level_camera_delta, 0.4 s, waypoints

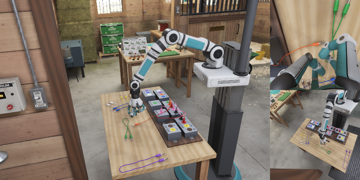R -30 817 1298, 1 100 -9, -73 7 68, 49, tips 0 28 100, 26 -8 108, 20 28 147, -21 28 147, -26 -8 108. Base. Camera 891, -2 42 91, 100 5 0

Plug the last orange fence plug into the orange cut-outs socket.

R508502505498451517499t500500500i500500500m499500500r500500499l500500500 B500500500
